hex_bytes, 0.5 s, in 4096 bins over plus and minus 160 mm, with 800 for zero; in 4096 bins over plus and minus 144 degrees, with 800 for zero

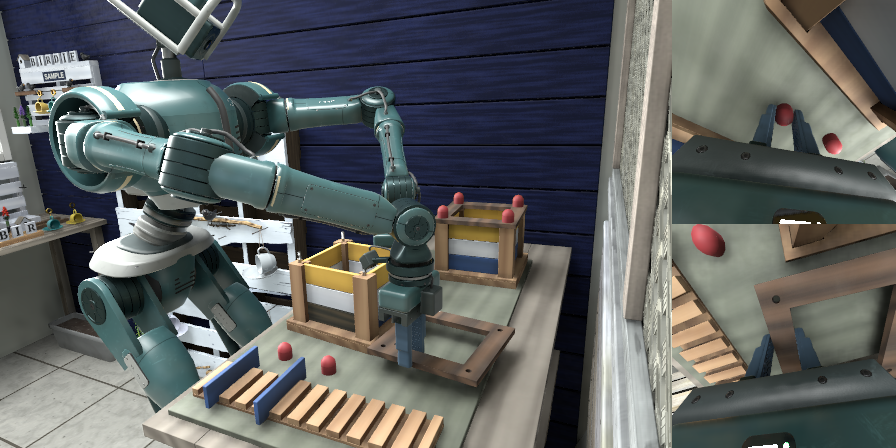R 93 398 674, 0 100 0, 58 1 81, 31. L 119 423 1004, 0 100 1, -99 0 12, 24. Base. Camera 451, -2 27 96, 100 6 0

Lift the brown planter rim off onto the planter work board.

80080193D7FA801807CD3800800800800800800DBD800800800
